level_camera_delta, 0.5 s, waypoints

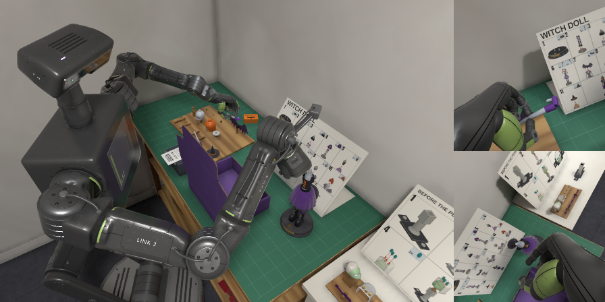R 179 571 603, 2 58 81, 62 63 -47, 11, tips 15 29 124, 15 65 125, 7 44 74, -10 40 66, -21 39 60. L 17 772 1057, 29 93 -22, -82 12 -57, 0, tips 18 -35 106, 19 -53 108, 6 -44 65, -10 -42 58, -22 -41 52. Base. Camera 954, -1 68 74, 100 1 0

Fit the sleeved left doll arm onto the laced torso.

R530504593512522519504t500497500i500502500m500500500r500500500l500500500 L597439368489507482500t500497498i501504498m500500500r500500500l501501501 B500500500
